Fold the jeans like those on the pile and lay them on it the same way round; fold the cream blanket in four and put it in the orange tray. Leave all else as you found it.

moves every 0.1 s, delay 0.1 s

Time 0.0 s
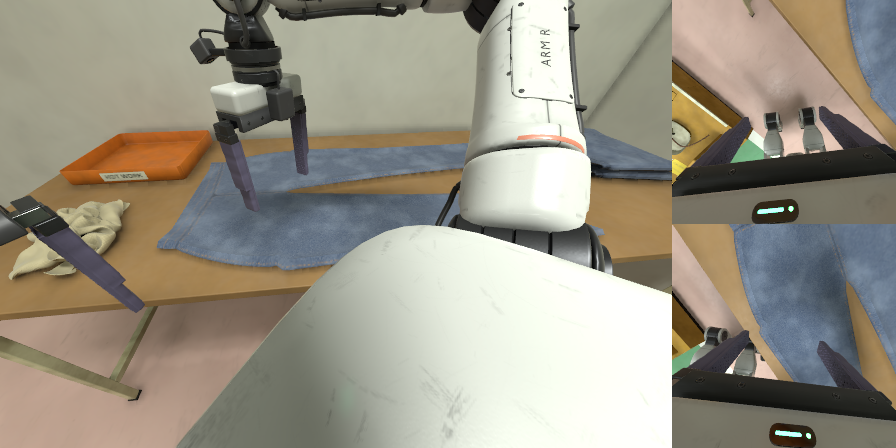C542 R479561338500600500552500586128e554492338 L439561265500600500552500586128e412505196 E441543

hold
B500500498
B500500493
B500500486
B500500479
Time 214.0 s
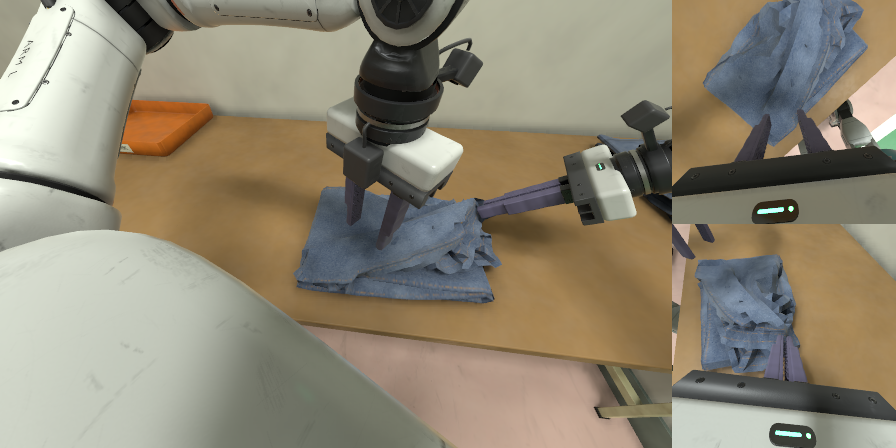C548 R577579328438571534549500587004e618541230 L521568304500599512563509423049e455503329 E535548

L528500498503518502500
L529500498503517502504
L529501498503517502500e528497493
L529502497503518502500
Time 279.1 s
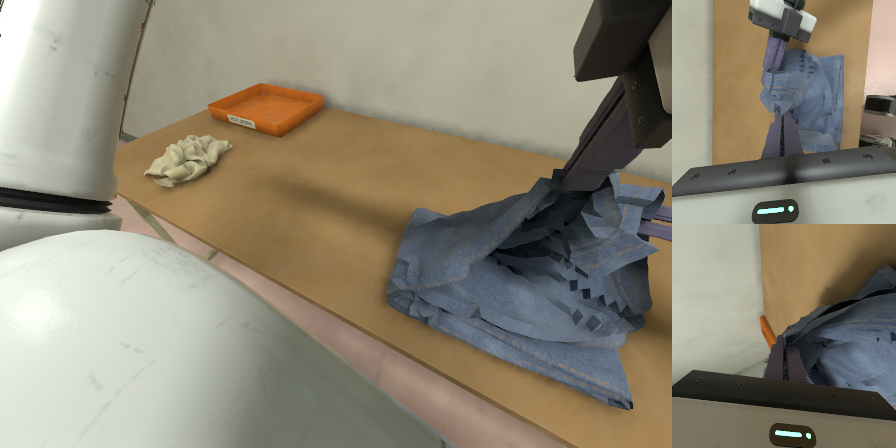C548 R599558307459539583476583449004e623567185 L568536295543587525473539412003e474486314 E535548

R504500493499501500500 L504499494500502499500 B502500505
R504500494499501500500 L503500495500502500500
R503500495500501500500 L502500496
R502500496 L502500497500501500500
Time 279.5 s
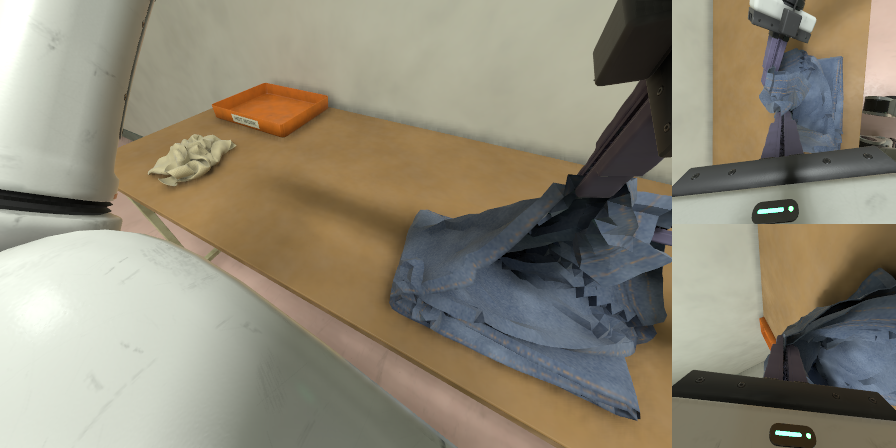C548 R600558304460539583475582449004e623566182 L570536293544587524471539413003e475485313 E535548

R502500498500501500500 L502500499
hold
hold
hold
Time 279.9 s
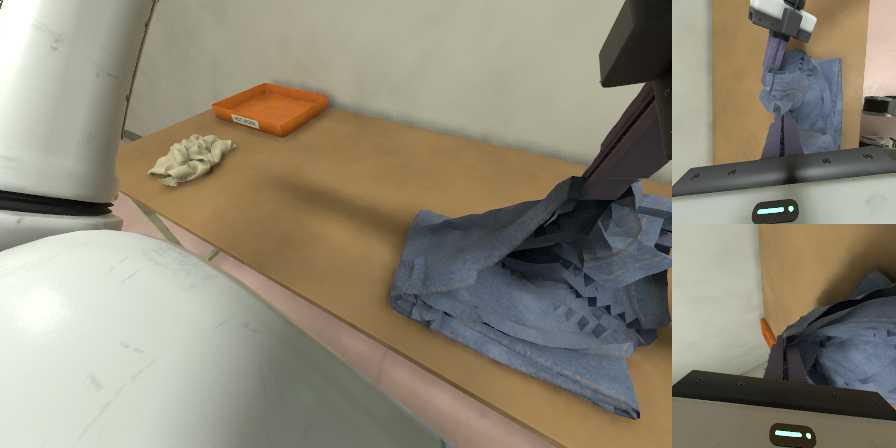C548 R601558304461539583474582450004e623566181 L570536292544587524470539413003e476485313 E535548

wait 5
E498500
E482499
E453498
E418497
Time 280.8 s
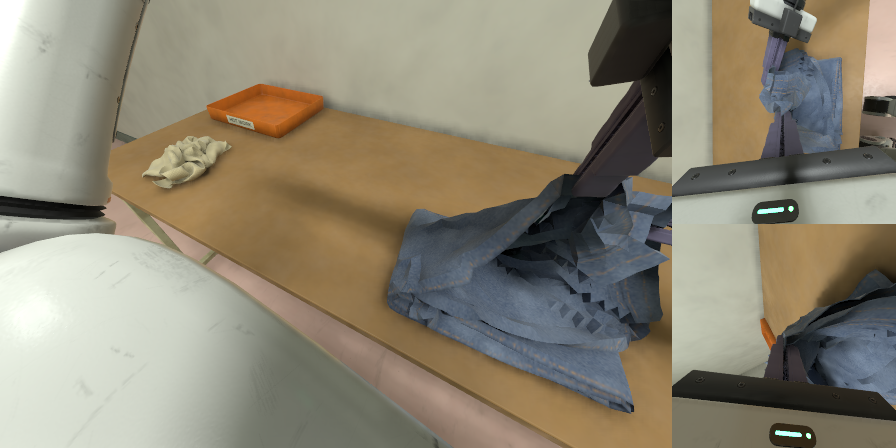C548 R596558310455539581478582448004e626566189 L566536297542587527476539411003e470485311 E531548

E390495
E377495
E380495
E401496
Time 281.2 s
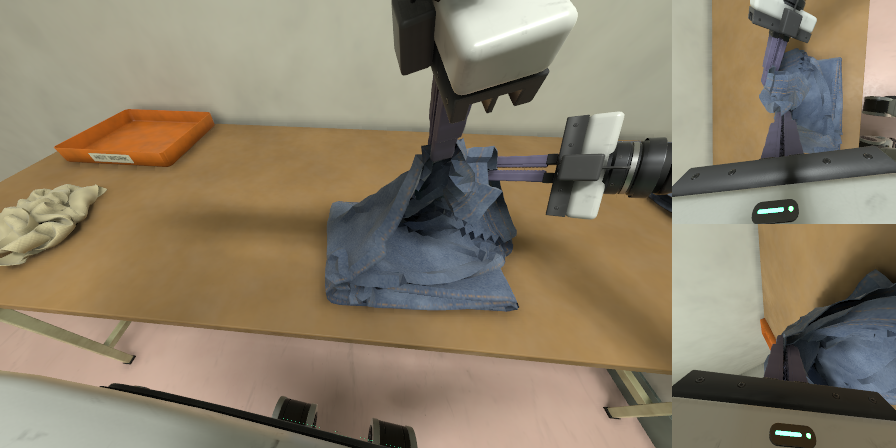C547 R554558340426539555502582443004e632566242 L532537315527587542515539409003e439486289 E507547

E436497
hold
hold
hold
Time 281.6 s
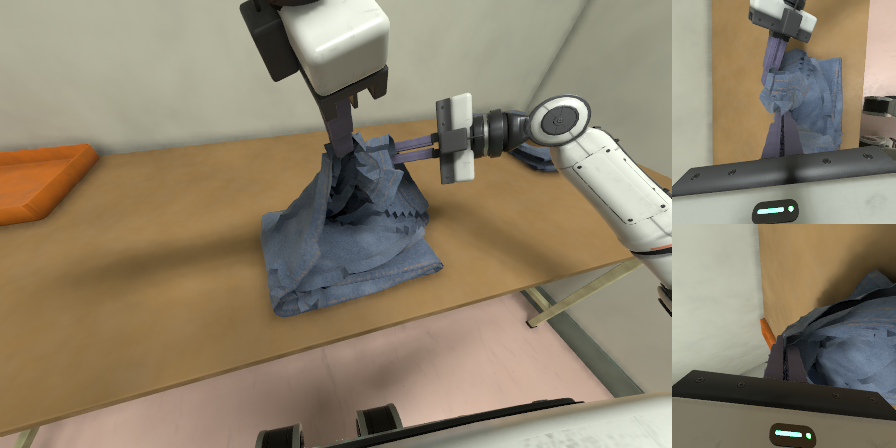C546 R520559349414539532517582446004e623567277 L507537319514587548540539417003e425486267 E490546

hold
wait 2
R502500506501497500500 L504501500
R505501512502494499500 L508503500501501501500
R508504518502491498500 L512507501502502501500
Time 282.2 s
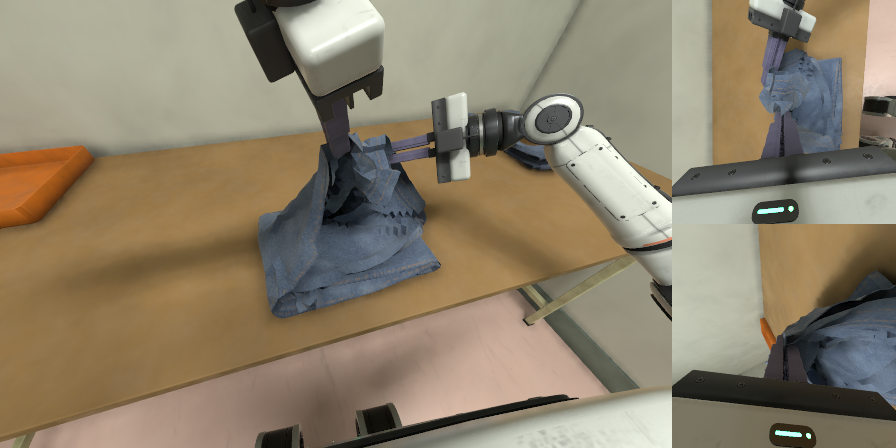C546 R520559350413539530519583447004e622567278 L507537319514587548541539417003e425486267 E490546

R509505522503490498500 L515509501503502501500
R509507522504489498500 L516511501502502501500
R510509520504488498500 L517512502502503502500
R510510518504488497500 L517514502502503502500
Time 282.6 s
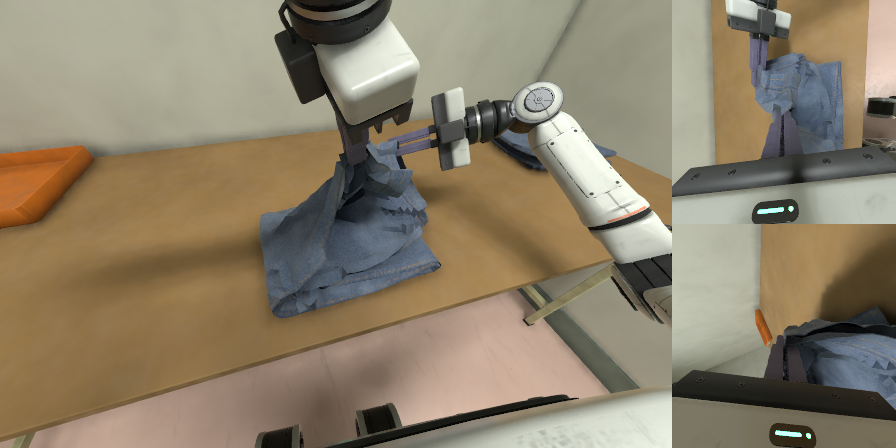C546 R525562360410540516530585455004e612567288 L514542320514585550537543417003e432487270 E490546

R510510516504489497500 L516515503503502501500
R511511513505490498500 L516515503
R512513512505491499500 L517517503501501500500e516503505
R511516512506492499500 L517520503e518504505
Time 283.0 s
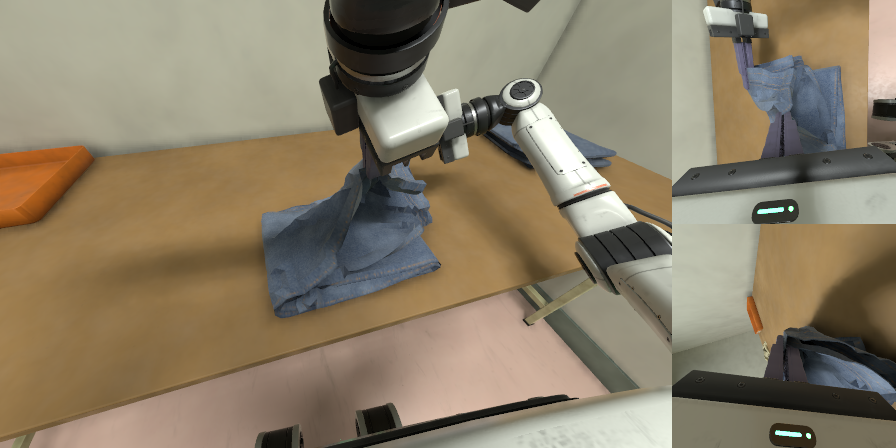C546 R529566366409542503538586467004e604564296 L521549321513584552534546418003e439488273 E490546

R510517510506493499500 L517521503e517506507
R510517508506494500500 L516521503e516508507
R510517507505495500500 L514520503e515508506
R507514505504496499500 L511517502
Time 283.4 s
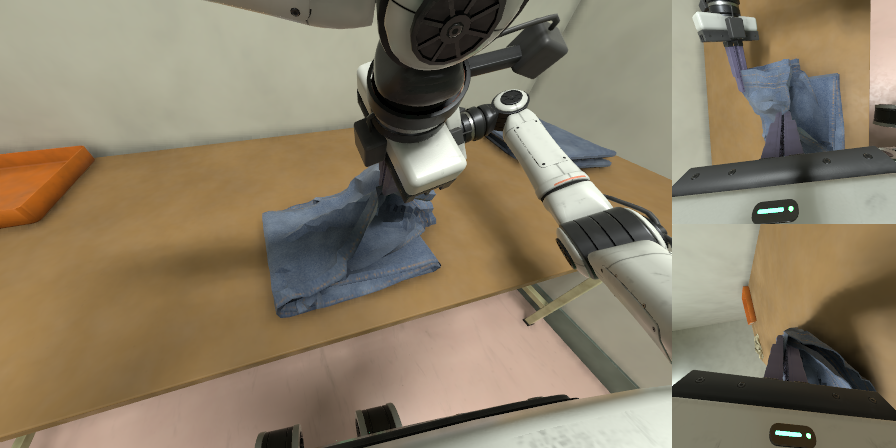C546 R534574370409541497541589478004e599562299 L528558322513584553534546418003e447491275 E490546

R505510503503497499500 L508512502
R502505501
L501502500
hold
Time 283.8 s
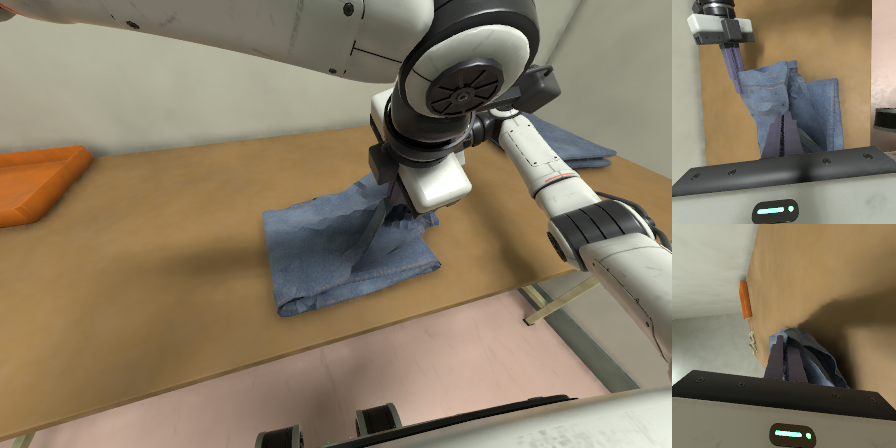C546 R535577371409542495542589483004e598561300 L531562323513584553534546418003e449492276 E490546

hold
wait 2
R501500501
R501500502
hold
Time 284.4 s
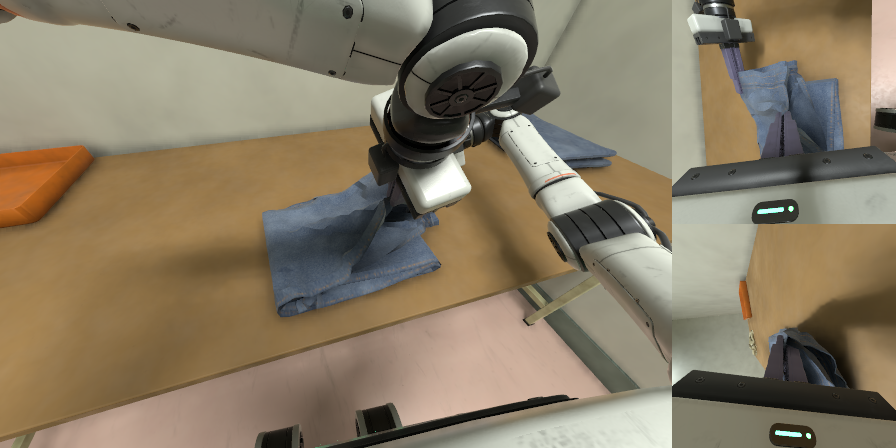C546 R536577371409542495542589483004e598561300 L531562323514584553534546418003e449492276 E490546

hold
hold
hold
R502502500502498500500 L503501499
R504505499504496500500 L507503498
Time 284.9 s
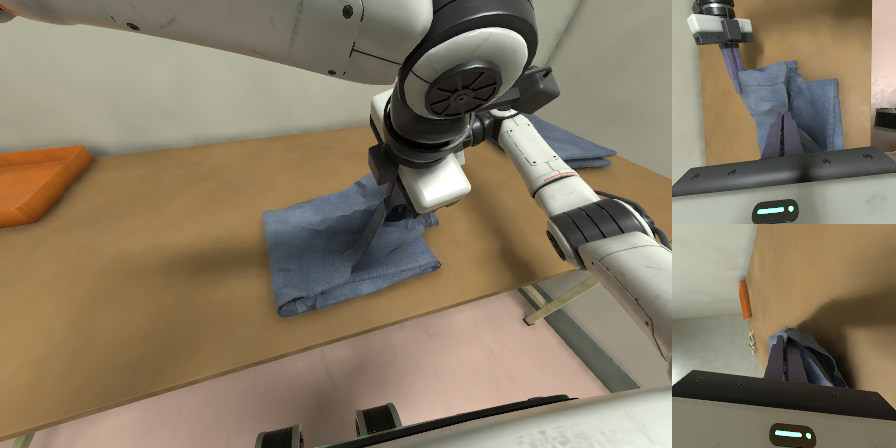C546 R536577371409542494543589484004e597561301 L531562323514584553534546418003e449493276 E490546

R506508499506494499500 L511505496
R507509497507493499500 L513507495
R507510496507493500500 L514507495
R507512494505495500500 L513507495
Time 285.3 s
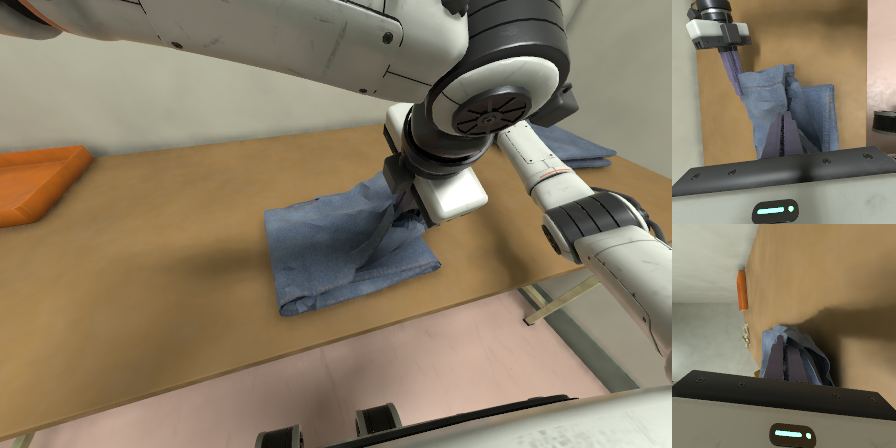C546 R539581370410543490544590497004e595559302 L536565321513584553534546418003e455494277 E490546

R507511493503497499500 L512507494
R506510491 L512506494500501500500
R504508492 L509504496
R503506494 L506503497
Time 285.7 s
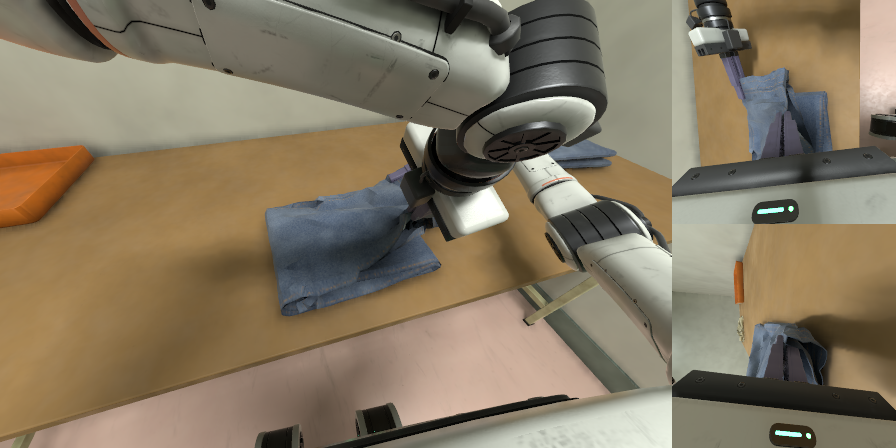C546 R541586367411544489544590500004e598563300 L541568319513584553533546418003e459495277 E490546

R502503497 L503501498e502504503
hold
hold
hold
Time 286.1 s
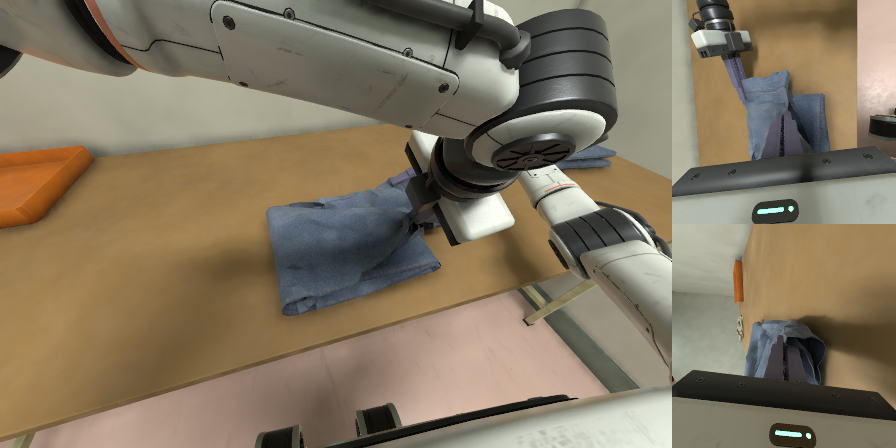C546 R542587366411544488544590500004e599564299 L542569319513584553533546418003e460496278 E490546

hold
R500500499500500500510
R500500499500500500505
R500500500
hold
R500500500500500500508
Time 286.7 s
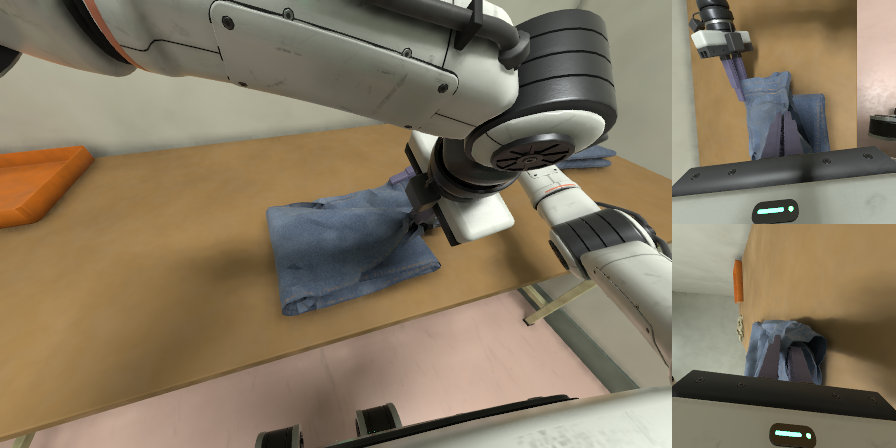C546 R541587366411544488544590500010e599564299 L542569319513584553533546418003e460496278 E490546

hold
hold
hold
R500500500500500500508
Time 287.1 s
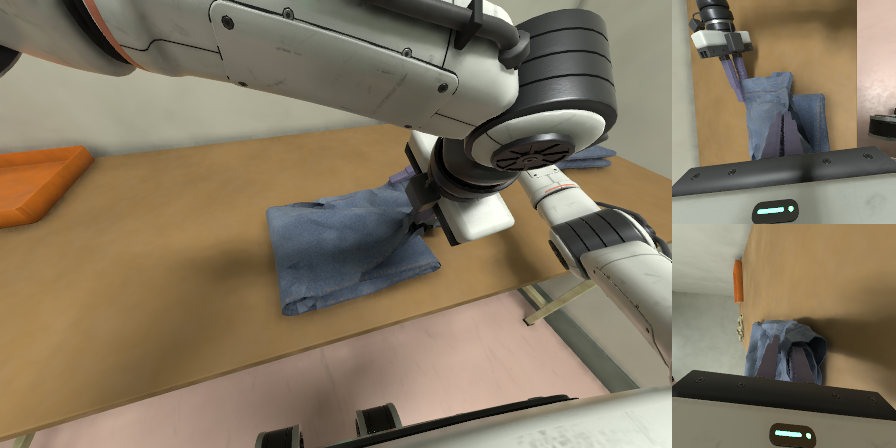C546 R541587366411544488544590500018e599564299 L542569319513584553533546418003e460496278 E490546

hold
hold
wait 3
R509499502501503500500 L500500501
R518497504501507499504 L499500502
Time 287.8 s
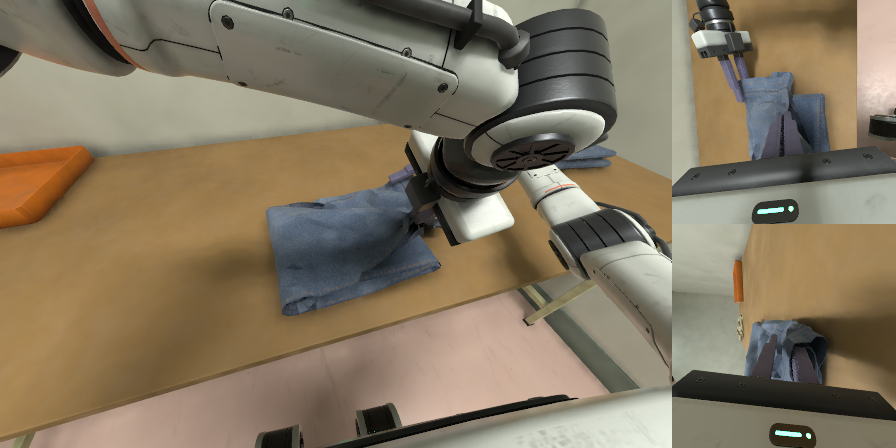C546 R542587366411544489544590500026e600564298 L542569319513584553533546418003e460496278 E490546

R527496504501510498500 L498501503
R532494502502512498512 L497501503
R535492498502511498500 L497501503
R535491495502510499510e531499474 L497501503
